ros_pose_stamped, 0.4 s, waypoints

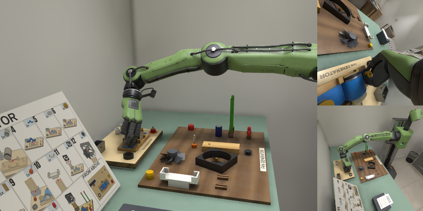R 341 -727 58, 23 -24 -94, 72 69 0, 18, tips 15 29 124, 24 61 126, 6 62 125, -10 40 65. Base. Camera 1083 -176 428, -83 -48 -27, -49 87 -3
pose: {position: {x: 0.3406, y: -0.7271, z: 0.0580}, orientation: {x: 0.386, y: 0.907, z: -0.064, w: 0.156}}
gripper: {position: 0.0182}
thumb: {thumb_x: 0.0154, thumb_y: 0.0285, thumb_z: 0.1241}
index: {index_x: 0.0241, index_y: 0.0614, index_z: 0.1256}
middle: {middle_x: 0.0061, middle_y: 0.0619, middle_z: 0.1252}
ring: {ring_x: -0.0103, ring_y: 0.0399, ring_z: 0.0655}
base: {forward: 0.0000, left: 0.0000, turn_left: 0.000}

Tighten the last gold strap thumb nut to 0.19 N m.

pose: {position: {x: 0.3409, y: -0.7286, z: 0.0583}, orientation: {x: 0.593, y: 0.804, z: -0.018, w: 0.029}}
gripper: {position: 0.0001}
thumb: {thumb_x: 0.0172, thumb_y: 0.0496, thumb_z: 0.1169}
index: {index_x: 0.0221, index_y: 0.0490, index_z: 0.1211}
middle: {middle_x: 0.0056, middle_y: 0.0509, middle_z: 0.1203}
ring: {ring_x: -0.0103, ring_y: 0.0399, ring_z: 0.0603}
base: {forward: -0.0001, left: 0.0000, turn_left: 0.000}
